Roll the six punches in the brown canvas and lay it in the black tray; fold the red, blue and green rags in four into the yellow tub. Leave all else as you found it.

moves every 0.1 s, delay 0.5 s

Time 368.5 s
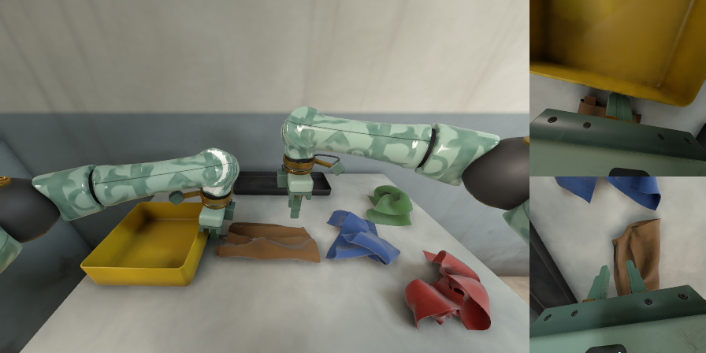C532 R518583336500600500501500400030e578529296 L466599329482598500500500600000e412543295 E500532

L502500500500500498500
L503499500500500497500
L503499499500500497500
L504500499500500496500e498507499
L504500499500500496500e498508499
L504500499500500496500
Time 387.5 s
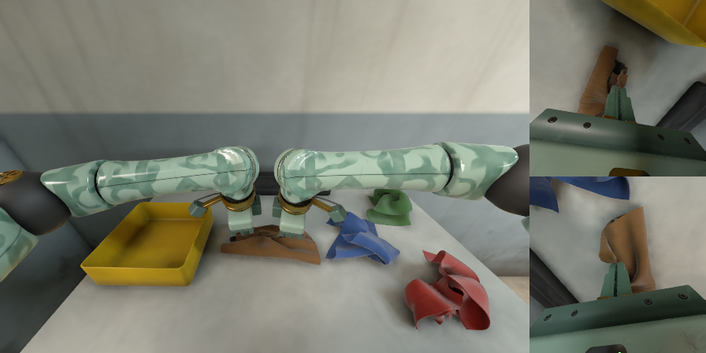C532 R515593326501598522479522405002e584530294 L487592328502598522486479597002e416541296 E500532

R500500494503500500500 L500499494503501500500
R500499494 L500500495503500500500
R500500494502500500500 L500500495503500500500
R499500494503500500500 L499500494502500500500
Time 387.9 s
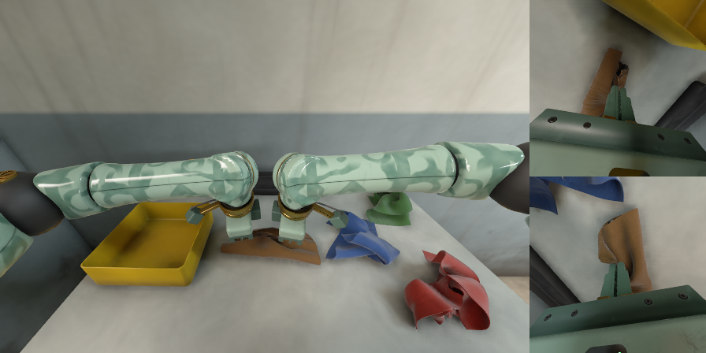C532 R515593324502597526479526406002e584529294 L487592326502597526486474596002e415541296 E500532

R499500495503500500500 L499500494502500500500
R500500495503500500500 L500500495503500500500
R500500494503500500500 L500500495503500500500
R500500494503500500500 L500500494503500500500
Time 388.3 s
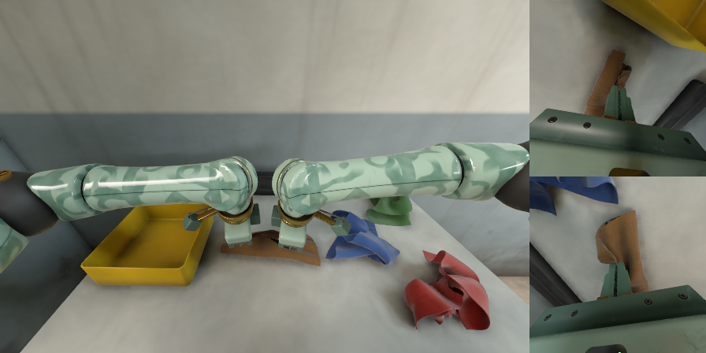C532 R515593322502596529479529407002e584529294 L487592324503595530486470594002e414541295 E500532

R500500494503500499500 L500501494503500500500
R500501495503500499500 L500501495503500499500
R500501495503500500500 L500501495503500500500
R500501494502500500500 L500501494503500500500
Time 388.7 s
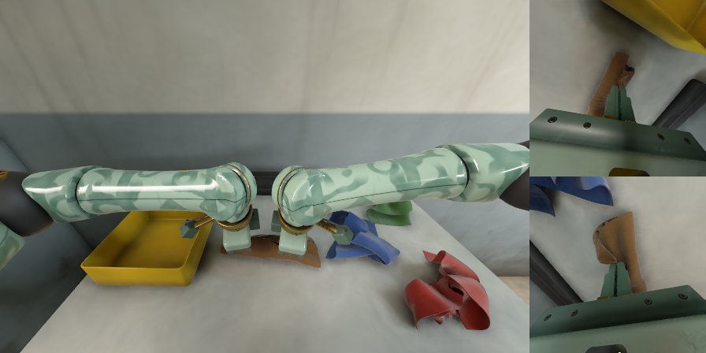C532 R515593320502594534479533408002e585528294 L487593322503594534486467593002e413541295 E500532

R500500495502500500500 L500500495
R500500497 L500500496501500500500
R500500498501500500500 L500500498501500500500
hold
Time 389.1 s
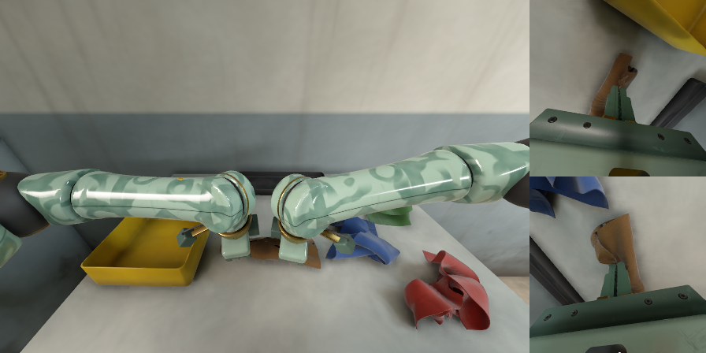C532 R515594318503593538479538410002e584527294 L486593320503592538486463592002e412541295 E500532

hold
hold
hold
hold
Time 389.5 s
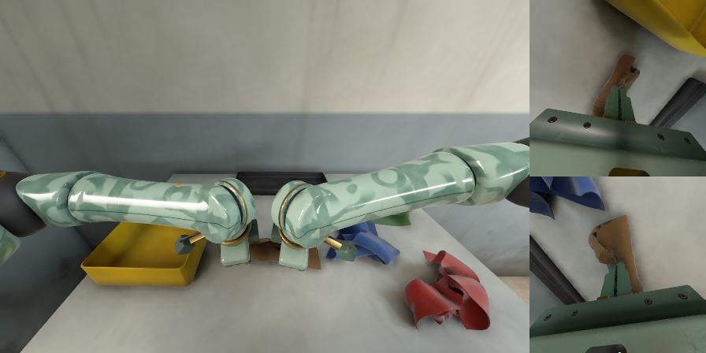C532 R515594317503592540479540411002e584527294 L487594318503591540486460591002e412541295 E500532

hold
R500500498 L500499498
R500500497501500500500 L500499497501500500500
R499499495 L500500495
